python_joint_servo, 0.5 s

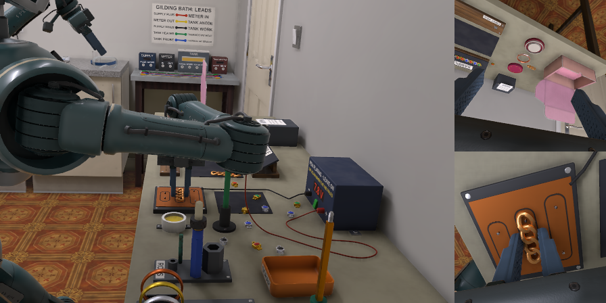R joints 81 28 -88 110 -98 91 23, 392 -60 28, 0 0 -100, 86 -51 0, 21. L joints 112 92 -69 110 -82 95 -172, 391 444 318, 59 -10 -80, 21 98 3, 110. Torso joints 321. Base. Camera -140 -920 454, 59 75 -30, 80 -60 6
right.servo_j([1.416, 0.480, -1.530, 1.916, -1.710, 1.588, 0.395])
right.gripper.move(0.021)
left.servo_j([1.954, 1.603, -1.202, 1.919, -1.429, 1.650, -2.998])
left.gripper.move(0.110)
torso.move(0.321)
base.move(0.000, 0.000, 0.000)

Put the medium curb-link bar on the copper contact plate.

right.servo_j([1.414, 0.479, -1.537, 1.918, -1.723, 1.585, 0.400])
right.gripper.move(0.036)
